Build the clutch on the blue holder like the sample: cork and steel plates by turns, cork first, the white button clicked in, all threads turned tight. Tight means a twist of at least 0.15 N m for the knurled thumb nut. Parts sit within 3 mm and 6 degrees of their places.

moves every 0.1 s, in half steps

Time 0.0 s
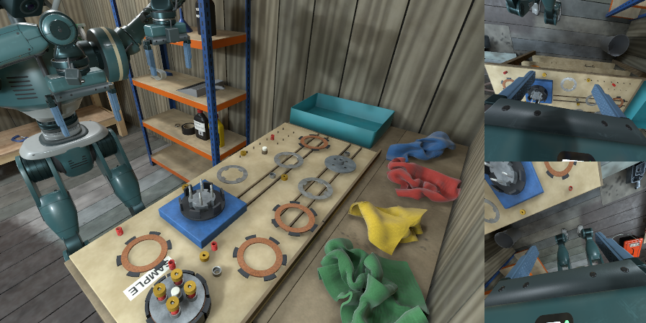C534 R407572396501600500426500433110e344535360 L443556460499600501574500567110e435507534

hold
R500506500 L500506500
R500520500e500520500 L500520500e500518500
R500538500e500536500 L500538500e500536500
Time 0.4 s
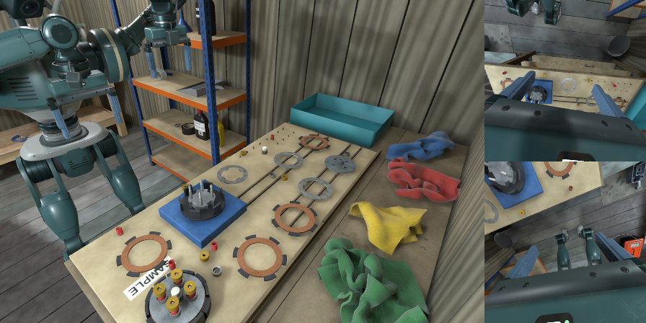C534 R407575396501600500426500433110e344537360 L443559460500600501574500567110e435508534

R500548500e500548500 L500548500e500548500
R500548500e500546500 L500548500e500548500
R500542500e500544500 L500542500e500546500
R500526500e502532501 L500526500e498532499
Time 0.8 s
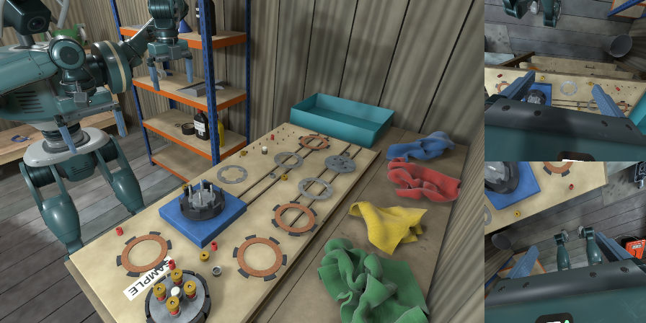C534 R407584396501600500426500433110e344546360 L443568460499600501574500567110e435518534

Re502516501 L500510500
hold
hold
hold
R500502500
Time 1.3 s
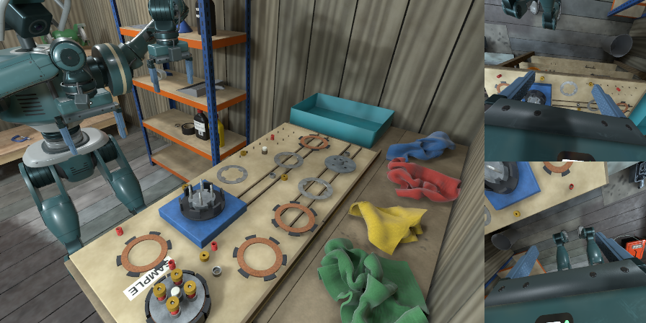C534 R407584396501600500426500433110e344548360 L443569460500600501574500567110e435519534

B501501500
B505504502
B512510504
B520516506
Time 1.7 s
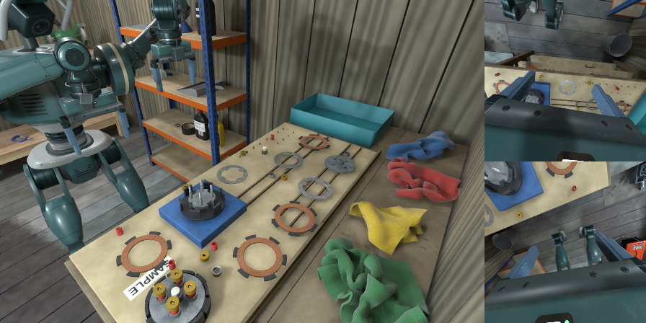C534 R410584396501600500426501433110e347548360 L446569460500600501574500568110e438519534

B526522507
B531527509
B536531511
B540534512
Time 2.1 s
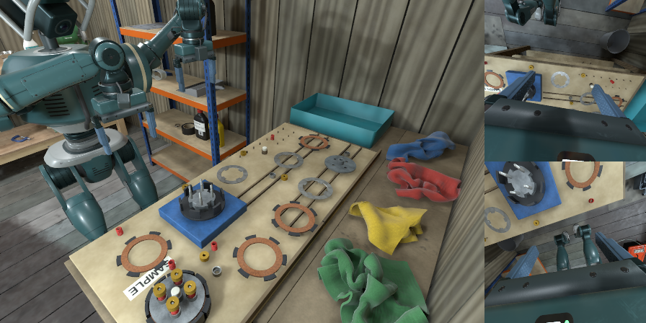C534 R431584397501600500428501430110e366548358 L465569462500600501572500570110e452519535

B543536513
B545537514
B545538514
B545538514
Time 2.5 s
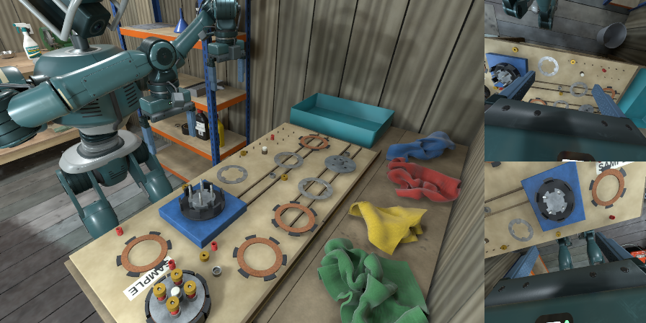C534 R458585397501600500431500428110e394548357 L489569464499600501569500573110e473519536

B544537513
B541535512
B537532511
B533528510
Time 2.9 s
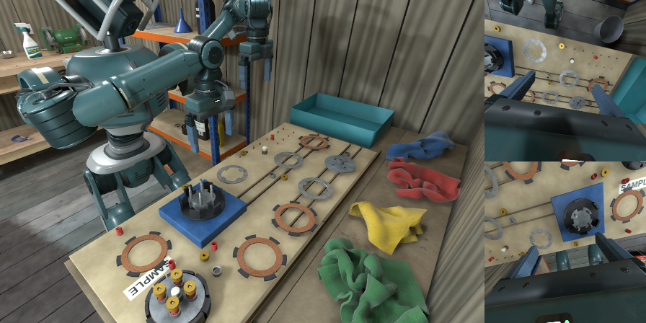C534 R482585399501600500433500425110e420548356 L511569467499600501566500575110e493519539

B528523509
B522518507
B515513504
B508507502
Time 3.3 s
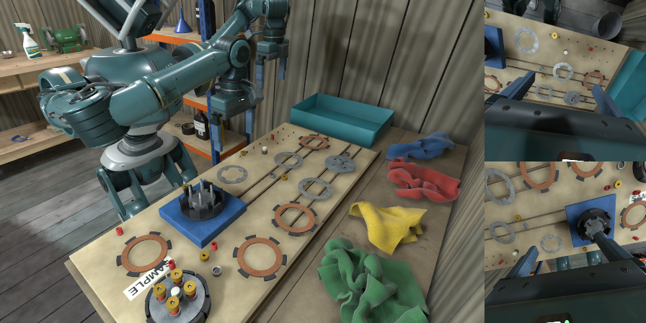C534 R494585400500600500435500424110e435548356 L522569468499600501565500576110e504519540

hold
hold
hold
hold
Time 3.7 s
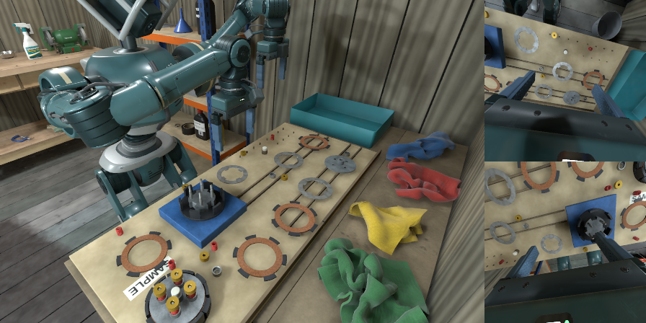C534 R494585400501600500435500424110e436548357 L522569468499600501565500576110e505519541

hold
hold
L505498503498498499500
L515494507496494500500
L526490511492490498500
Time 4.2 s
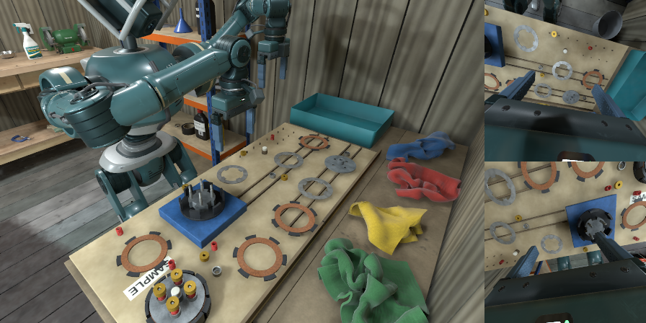C534 R494585400501600500435500424110e436549356 L523568469500600499563501577110e505520542

L537486516489486498500
L546484524486482496500e494526529
L556484532483480497500e493532534
L563486539480476497500e496542537
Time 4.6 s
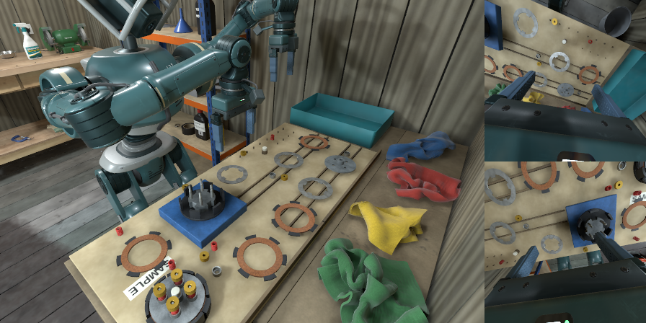C534 R494585400501600500435500424110e436549356 L533565473502599490554508584110e504526547

L569490545479474499500e499552537
L573496549479472499500e501562536
L577504554478470501500e504568531
L579514555476470504500e510576525
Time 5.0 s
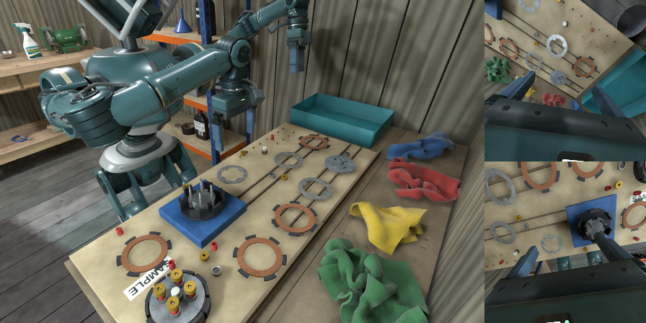C534 R494585400501600500435501424110e436549356 L547564483506597475537521591110e504538555

L580528554477470507500e515584518
L578542548478472510500e518584509
L576556537481474512500e525586497
L574566522483476516500e531588484
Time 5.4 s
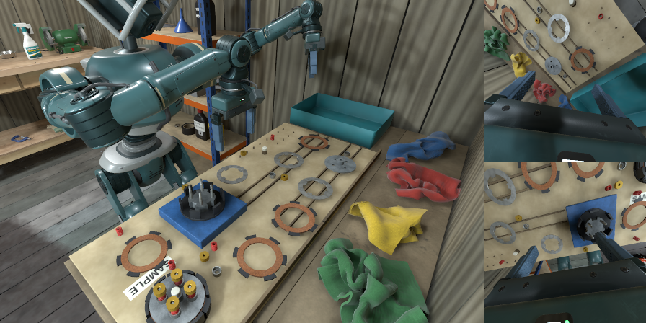C534 R494585401501600500435500424110e436549356 L563572493505592460516538591110e508556557

L569576502487480518500e540584469
L563580482490486517500e545576453
L556578459494492517500e548568438
L549574439498494518500e552556424
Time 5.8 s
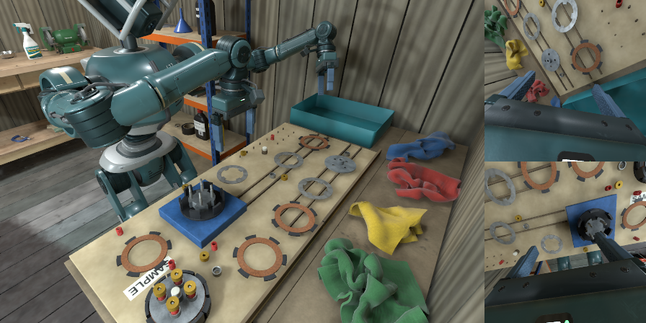C534 R494585401501600500435500424110e436549356 L575586491500588453502547588110e517572547

L542566420503498514500e554540411
L535552409507502511500e552524403
L528536400512506507500e548506398
L523520394517508503500e542486397
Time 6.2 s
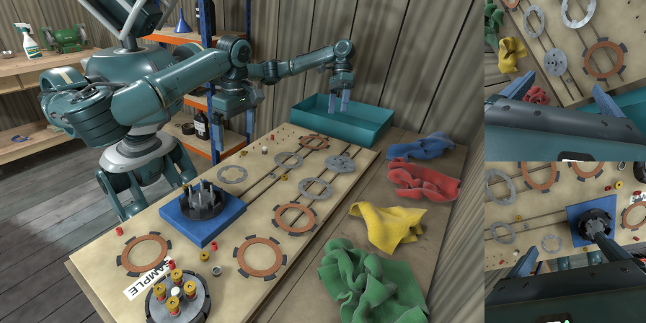C534 R494585401501600500435500424110e436549356 L584599472489590457498543590110e528578528

L518508394521508501500e537474389
L515500395522506499500e531464385
L513500402521502501500e520460388
L511502417521498501500e507464396
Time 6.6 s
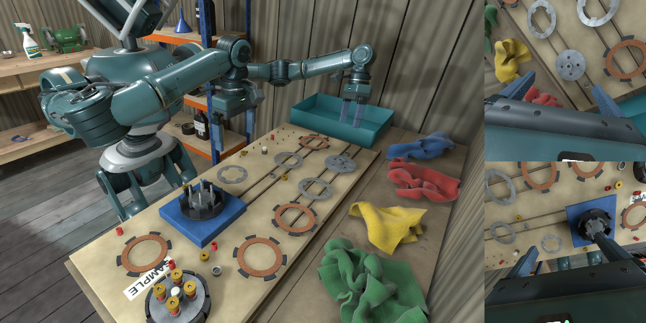C534 R494585400501600500435500424110e436548357 L587600450486595472502529596110e534571504

L508500434519496500500e502462409
L506492445518496497500e496460418
L507482455519494493500e491458427
L507478462517494492500e487458433
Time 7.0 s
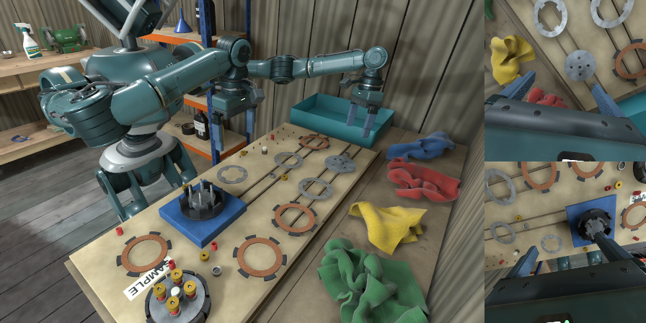C534 R494585401501600500435500424110e436548356 L589598438488598485499515599110e534562486

L507474469515494491500
L505470477513494490500
L503470483512494491500
L503472488510494492500
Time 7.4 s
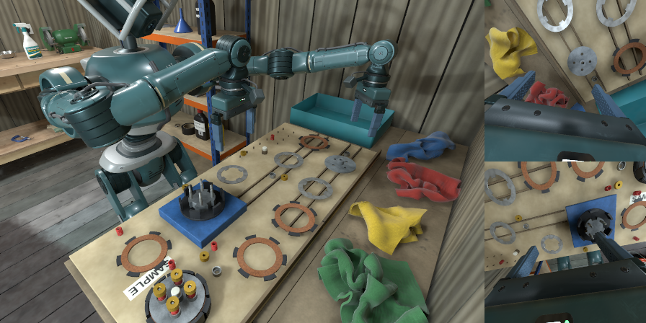C534 R494585401501600500435500424110e436548357 L590593433495600495495505600110e531555475

L502476489510496492500
L503482495
L502486497505498496500
hold
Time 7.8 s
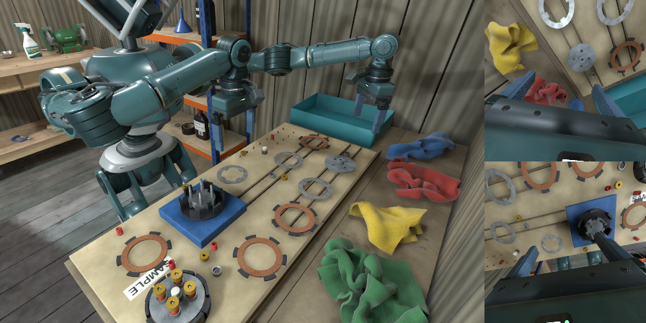C534 R494585400501600500435500424110e436548357 L590588431499600500493500600110e528551469

hold
hold
hold
R488502488500502500460e486492489 L492500514
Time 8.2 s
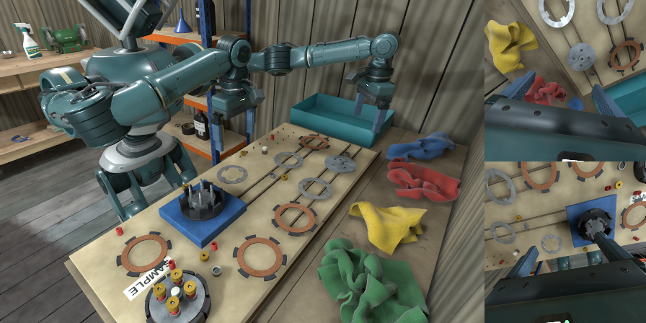C534 R494585401501600500435500424110e436549357 L590588431500600500493500600110e528551469

R476504478500504500460e470484477 L484500530e533530588
R469506474500506500460e463486473 L479502541e530528596
R467506473500504500460 L476500539499500502500
R461512464500508500460 L471500548
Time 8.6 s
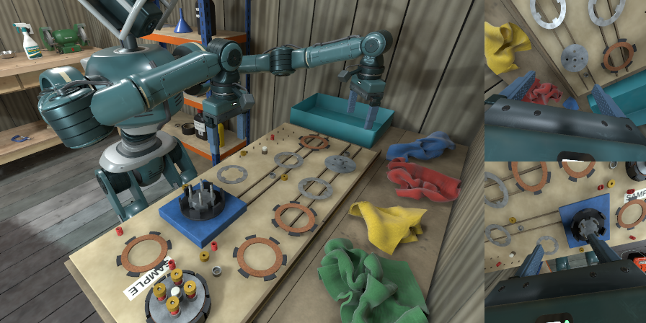C534 R489586396501600500433501426083e430546351 L586588438500600501493500600110e534556487

R442528446500514500460 L461500572e508520613
R425540431499522502464 L449500595e498510637
R412548422499528502500e396530443 L439498611e487502647
R408550417499532502500e386528449 L433500616e471508642
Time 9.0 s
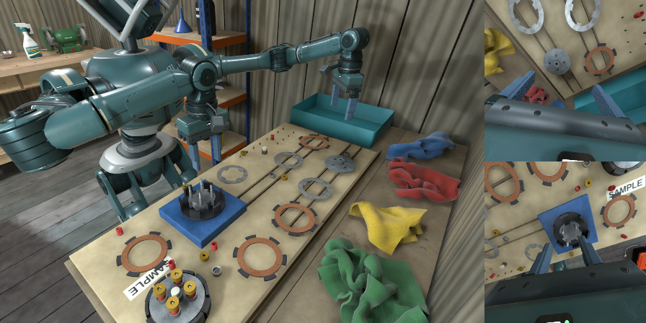C534 R474593382501600500423500437047e413552341 L577588456501600500493500600110e533559512

R406550416500532500500e376530457 L434500619499500502500e461510633
R406558416501530503500e373534469 L435502617
R415570424501528503500 L444498602
R428586437499522502500 L455498581
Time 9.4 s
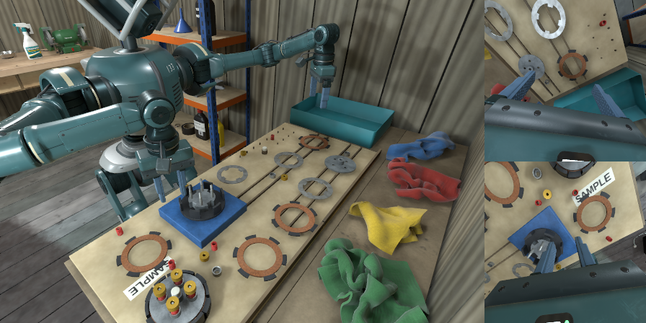C534 R455606366500600500411500455038e388559334 L564588479501600500492500600110e524561538

R459590460500514500500 L476498546
R483582482500506500500
R496552495 L502502501
hold
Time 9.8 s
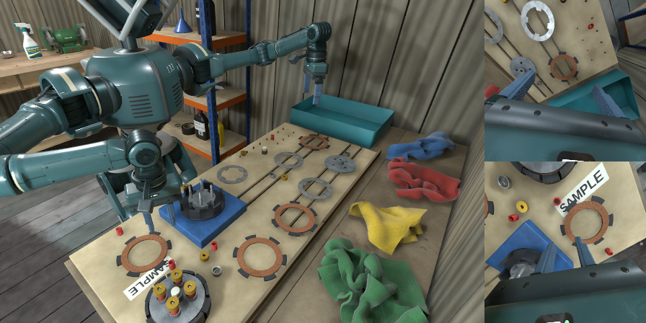C534 R450621360500600500408500461038e380566334 L561588485500600500493500600110e521562543

hold
hold
R501528498500502500500 L500500500
R499556497498502499500
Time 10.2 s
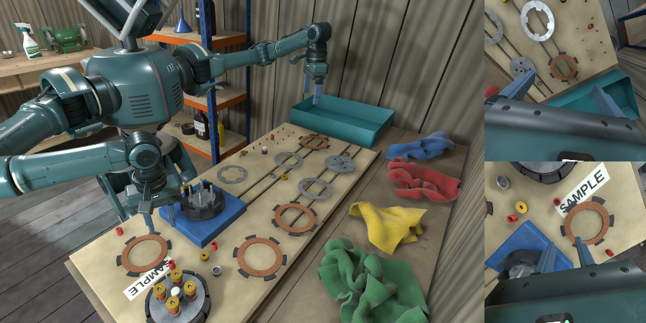C534 R450623360500600500408500461038e380566334 L561588485500600500493500600110e521562543

R498570496498502499500
R500564496498502499500
R499550497498502499500
R501532498
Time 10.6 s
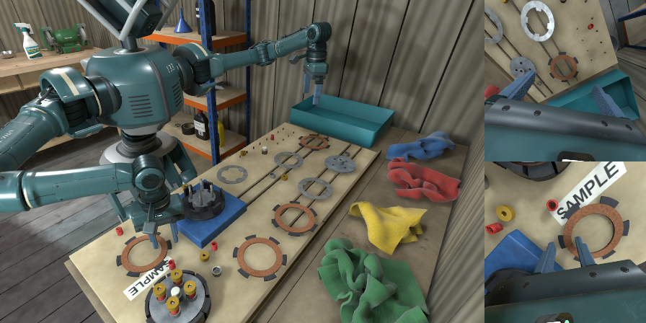C534 R450636359501600499407500463038e380572334 L561588485500600500493500600110e521562543

R500516500
R500508500
hold
hold
R500506500499500502462
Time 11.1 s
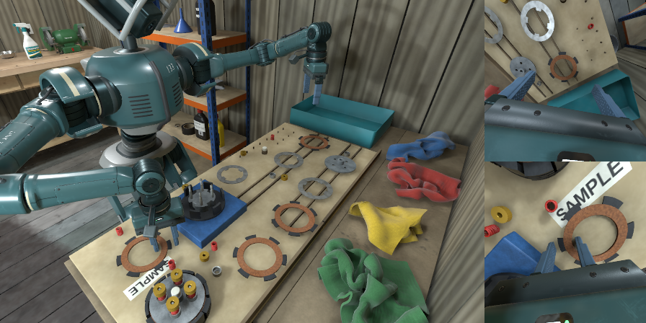C534 R450638359501600499407501463038e380572334 L561588485500600500493500600110e521562543

hold
hold
hold
hold
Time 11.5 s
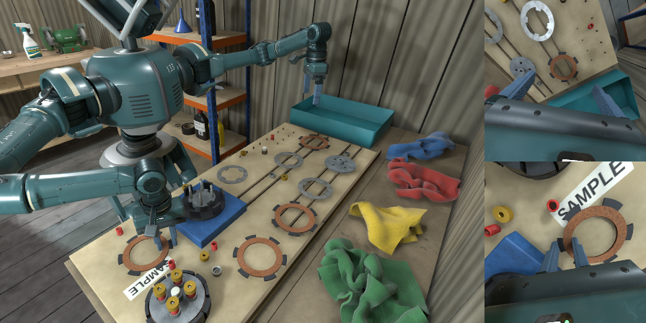C534 R450638359501600498407501463026e380572334 L561588485500600500493500600110e521562543

hold
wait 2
R496466500
R499426502e499464497
R512392515501494498500
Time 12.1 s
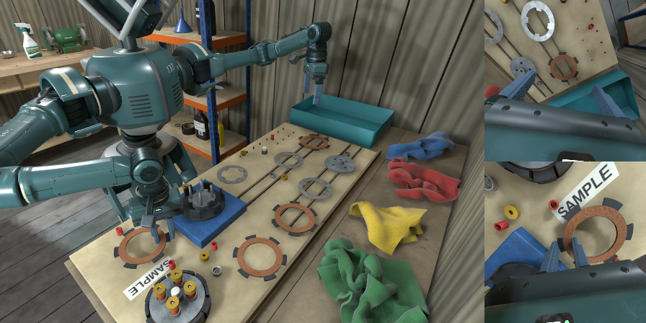C534 R450628360501600498407500463026e380569334 L561588485500600500493500600110e521562543

R527388533501486498500
R544402558501478498500
R559418576501472498500
R566430587503466499500
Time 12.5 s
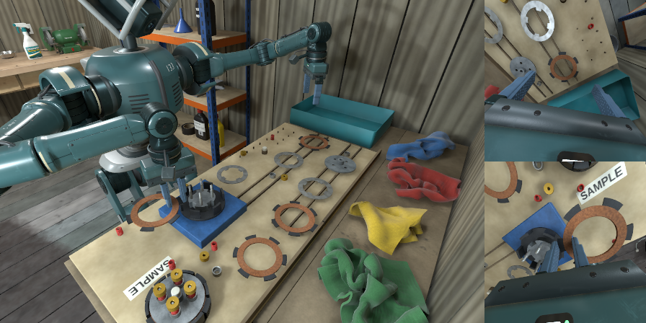C534 R460609372503600499415502447026e391561334 L561588485500600500493500600110e521561543

R567434590504464498500e604464522
R568434591502464497500e603460531
R568440588502466497500e601460541
R563474585504470498500
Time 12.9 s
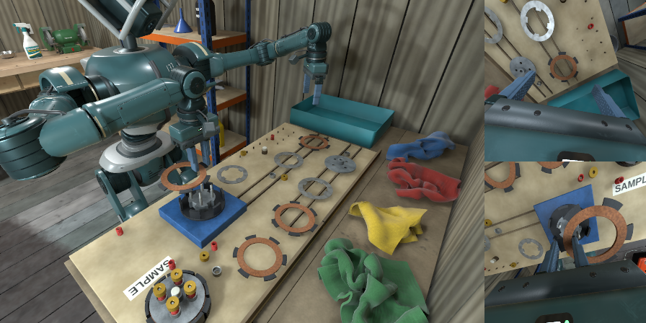C534 R473596391504600502431504428026e413554340 L561588485500600500493500600110e521561543

R556512574504476498500
R535548547501486498500
R513564517
R502548501
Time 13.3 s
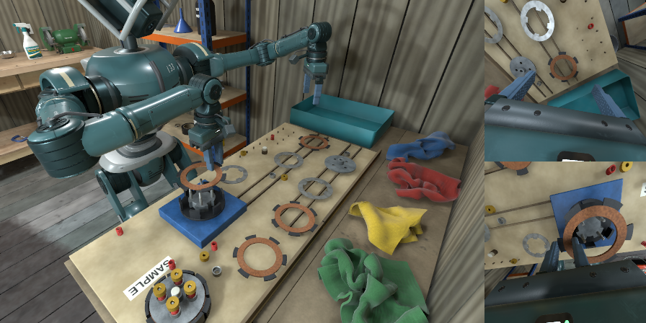C534 R479606399504600503438505422026e424557346 L561588485500600500493500600110e521562543

R499520497
hold
hold
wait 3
R498498499
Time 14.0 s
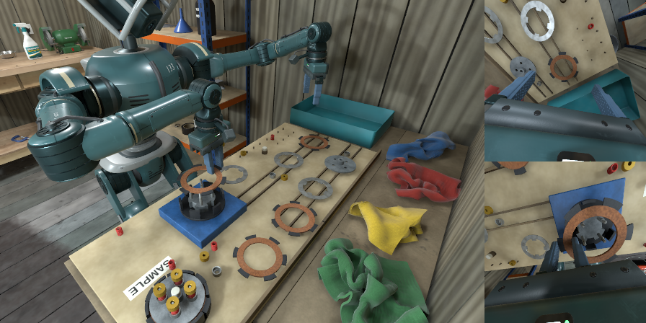C534 R479607399504600503437505422026e424558345 L561588485500600500493500600110e521562543

hold
hold
hold
R496506495504502498500
R494512491507502497500
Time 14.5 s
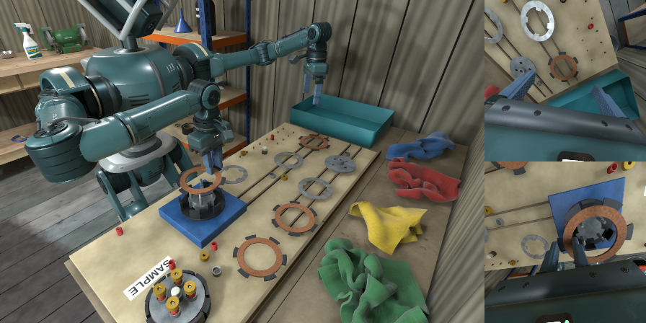C534 R479607398505600504437507423026e423559345 L561588485500600500493500600110e521562543

R495524492509502494500
R499532497510500492500
R500538500
R500536500
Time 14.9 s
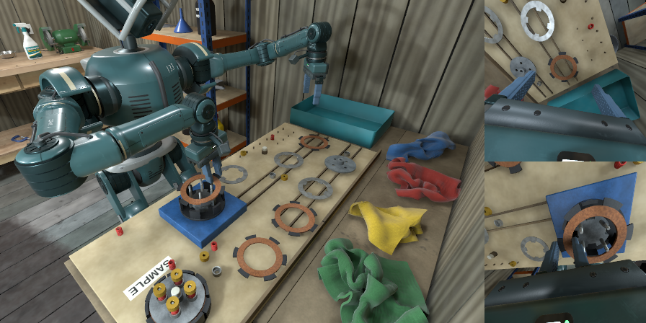C534 R478614398509599510437513423026e418564342 L561588485500600500493500600110e521562543

R499532502
R500530500
R500524500
R500520500
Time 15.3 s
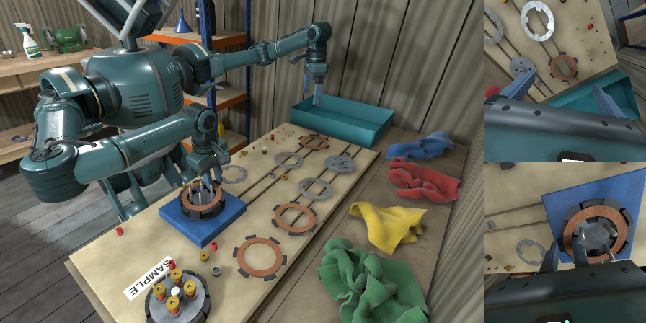C534 R478620398509599509437513423026e418567342 L561588485500600500493500600110e521562543

R500514500
R500512500501500498510
R500506500501500498508
hold
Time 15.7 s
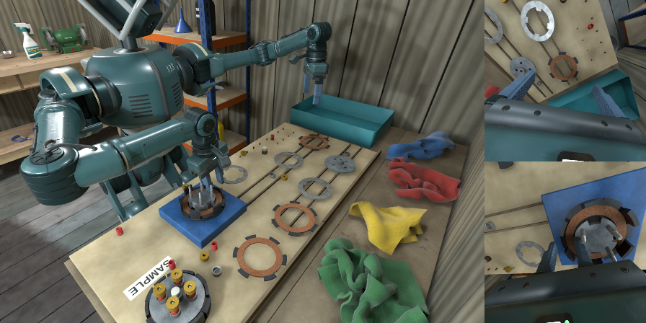C534 R479622398510599510437514423033e418568342 L561588485500600500493500600110e521562543

hold
hold
hold
R497466498
R497430498
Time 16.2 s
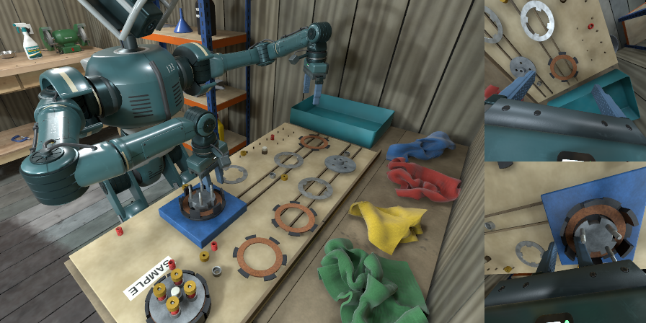C534 R479621398510599510437514423033e418567342 L561588485500600500493500600110e521562543

R501398503499502502500
R502398513498504503500
R503442544497508505500e538454523
R502502577494514506500
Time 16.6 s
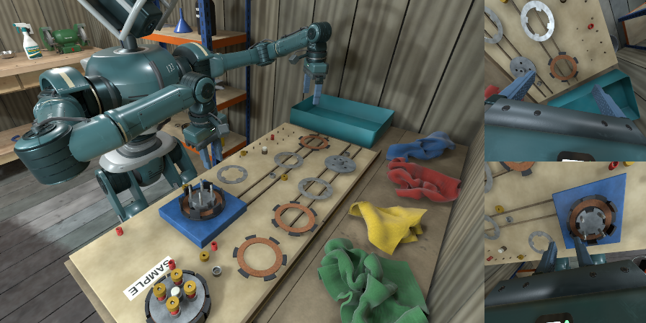C534 R479602402509599508435512425034e422557344 L560588485500600500493500600110e521562543

R504548594492518509500
R504568594492518509500
R503578586492518509500
R501582578495516509500
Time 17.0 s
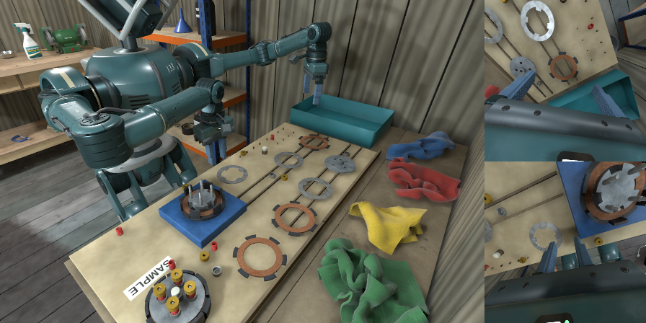C534 R479612418504600503426504432034e438559356 L561588485500600500493500600110e521562543

R500578557497512505500
R501566533499506502500
R501540514500502500500
hold
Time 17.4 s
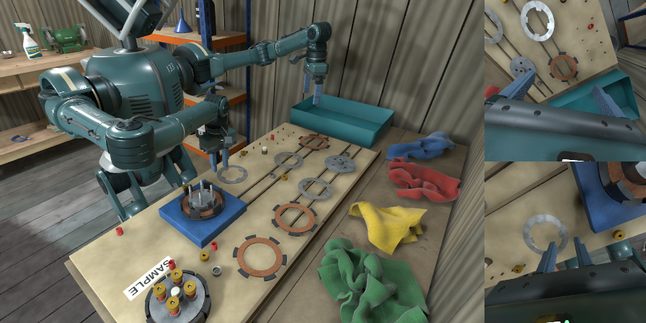C534 R479627429500600500421500438034e444566363 L561588485500600500493500600110e521562543

hold
hold
R501516498500502500500
R504534498
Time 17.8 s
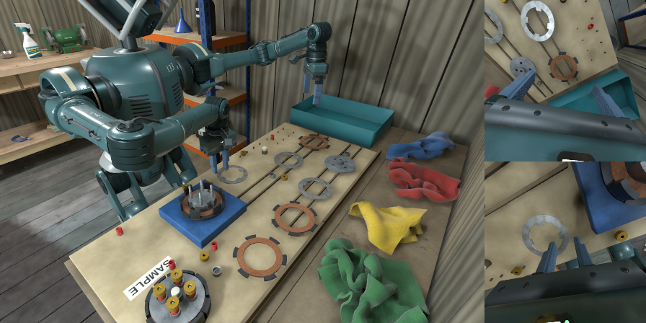C534 R479630428500600500421500439034e444567363 L561588485500600500493500600110e521562543

R506542499502502501500
R506540499502502501500
R503532499
R500524500
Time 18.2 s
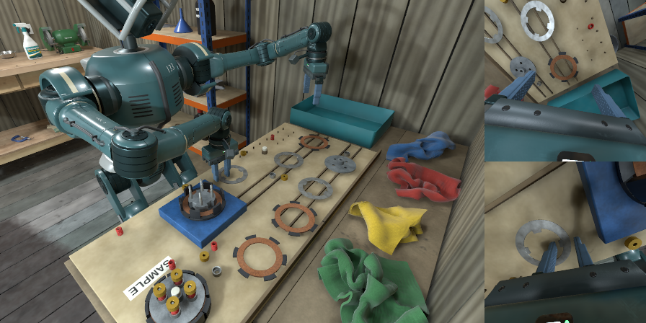C534 R480637428499600501420500440034e444571364 L561588485500600500493500600110e521562543

R500514500
R500508500
hold
hold
R500504500500500500467
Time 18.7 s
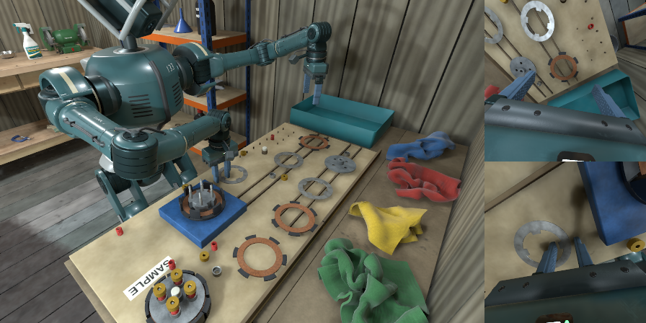C534 R480638428500600501420500440033e444572364 L560588485500600500493500600110e521562543

hold
hold
hold
hold
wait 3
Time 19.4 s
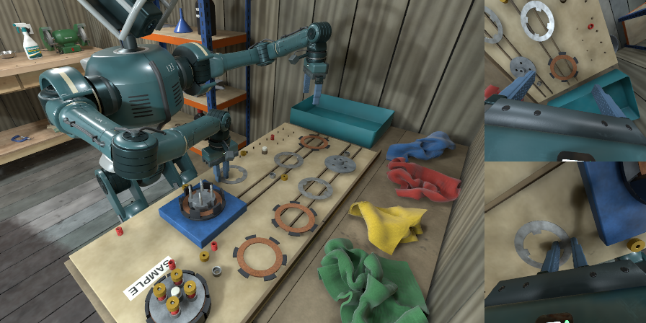C534 R480638428500600500420500440022e444572364 L560588485500600500493500600110e521562543

R500468500
R498428496
R494398480500498500500
R484396457499496502500
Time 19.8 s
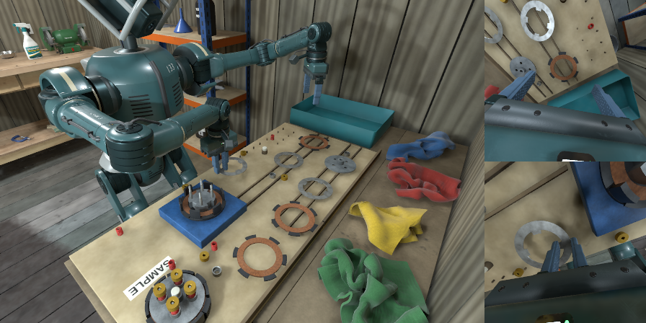C534 R480626427500600500421500439022e443565362 L561588485500600500493500600110e521562543

R474410428499492502500
R468430407499488502500
R462442397498486503500
R462446394496486502500
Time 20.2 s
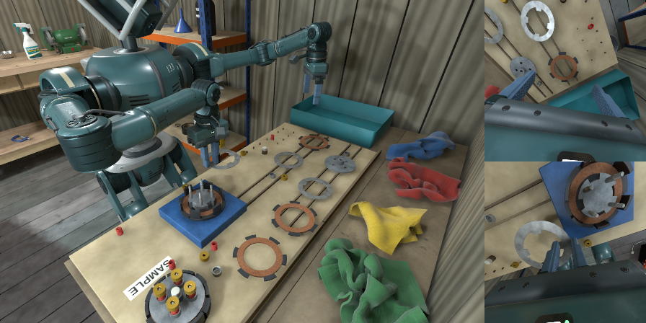C534 R474610410499600500425499433022e430557349 L561588485500600500493500600110e521562543

R460446393496486502500
R461450392498488503500
R462472397498488503500
R466500406497490501500
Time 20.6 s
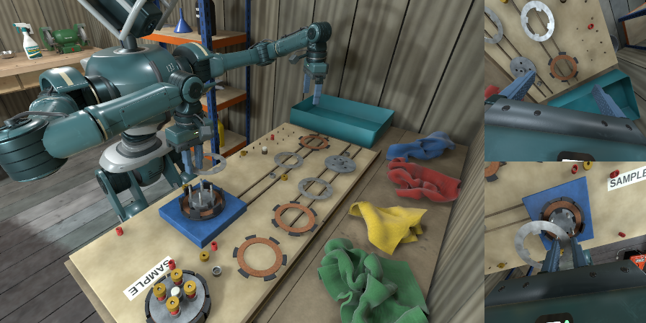C534 R466601388498600498432497427022e411554339 L561588485500600500493500600110e521562543

R477536439e446518481
R491556473499498502500e476522490
R499544494
hold
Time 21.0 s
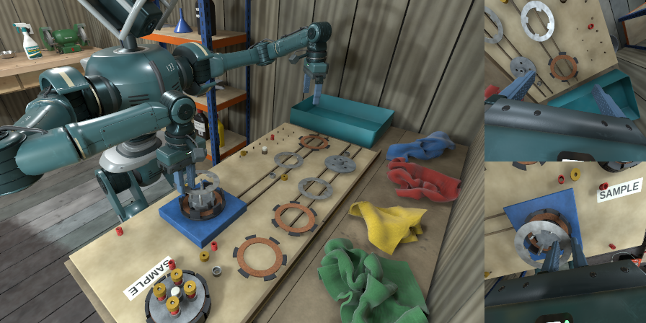C534 R463609380497600497434496425022e404558337 L561588485500600500493500600110e521561543

hold
hold
hold
R503512499493498503500
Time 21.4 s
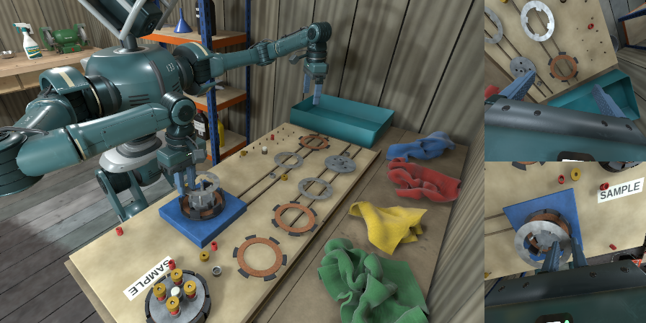C534 R463609380497600497434496425022e404559337 L561588485500600500493500600110e521561543

R504526500488498509500
R504534500489498507500
R502534501
R498532499
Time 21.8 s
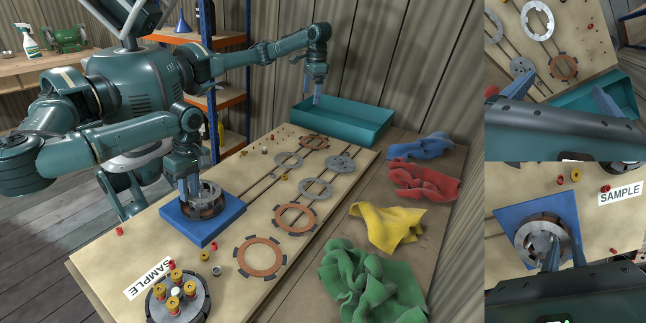C534 R463616379493599490435488425022e409560338 L561588485500600500493500600110e521561543

R497530501
R500524500
R500520500
R500514500
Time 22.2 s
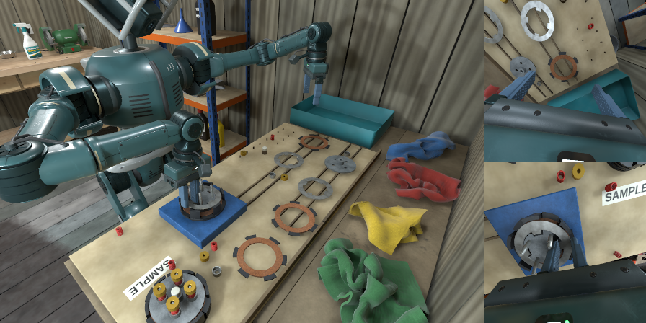C534 R463621379493599490435488425022e408563338 L561588485500600500493500600110e521561543

R502510501500500500510
R502506501500500500509
hold
hold
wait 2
